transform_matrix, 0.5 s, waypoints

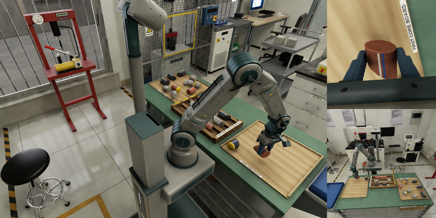R 415 -234 106, 1 -1 -100, -96 28 -1, 49. Base. Camera -386 -467 886, 46 65 -60, 81 -59 -1
matrix: -0.275 -0.961 0.008 0.415 -0.961 0.275 -0.006 -0.234 0.003 -0.010 -1.000 0.106; gripper: 0.049
base: 0.000 0.000 0.000

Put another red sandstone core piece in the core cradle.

matrix: -0.169 -0.986 0.003 0.403 -0.986 0.169 0.000 -0.031 0.000 -0.003 -1.000 0.116; gripper: 0.038
